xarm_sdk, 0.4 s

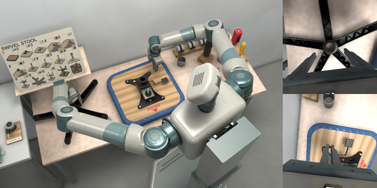R 618 -161 126, -1 0 -100, -98 19 1, 9. L 713 419 90, 0 0 -100, 1 -100 0, 122. Base. Camera -286 512 1784, 42 -26 -87, -58 -82 -4
right.set_servo_cartesian([618.0, -161.1, 126.3, 179.3, -0.4, -101.1])
right.set_gripper_position(62)
left.set_servo_cartesian([712.7, 418.8, 90.5, -180.0, 0.1, 0.5])
left.set_gripper_position(810)
base.move(0.0, 0.0, 0.0)

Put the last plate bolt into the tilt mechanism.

right.set_servo_cartesian([648.9, -130.8, 95.3, 180.0, -0.1, -101.1])
right.set_gripper_position(2)
left.set_servo_cartesian([712.6, 419.0, 90.2, -180.0, 0.1, 0.5])
